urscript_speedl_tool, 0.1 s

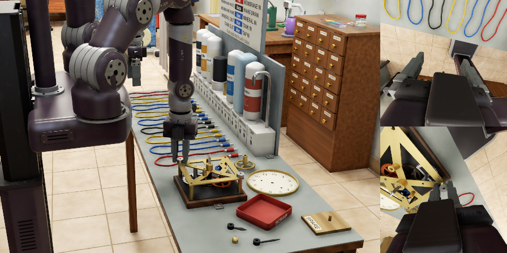R -25 624 1274, -1 100 0, -98 -1 19, 21. L -197 476 1610, 0 100 -1, 29 -1 -96, 94. Base. Camera 711, 0 38 93, 100 -1 0

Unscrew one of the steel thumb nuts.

speedl(in_tool([-0.003, -0.004, 0.001, -0.01, -0.04, -0.57]), a=5) # right
rq_move(254) # right
speedl(in_tool([0.000, 0.000, 0.000, 0.00, 0.00, 0.00]), a=5) # left
rq_move(0) # left
set_base([0.000, 0.000, 0.00])
